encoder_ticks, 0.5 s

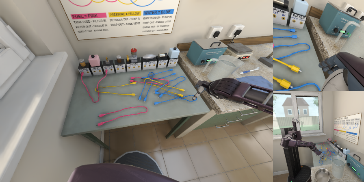R joints 98 59 -116 108 -130 48 -90, 542 -226 83, 6 23 -97, 96 -28 0, 81, tips 12 -10 103, 17 89 104, 3 89 105, -11 90 102, -24 88 86. Torso joints 640. Base. Head 14 52. Camera 124 16 534, 60 16 -79, 25 -97 0
3164,2723,723,3279,565,2592,1020,81,12,-10,103,17,89,104,3,89,105,-11,90,102,-24,88,86,640,0,0,2048,2212,2639

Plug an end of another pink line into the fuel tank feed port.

3163,2723,723,3279,565,2592,1020,60,12,-10,103,14,89,104,5,37,65,-8,33,59,-18,31,55,640,0,0,2048,2212,2639
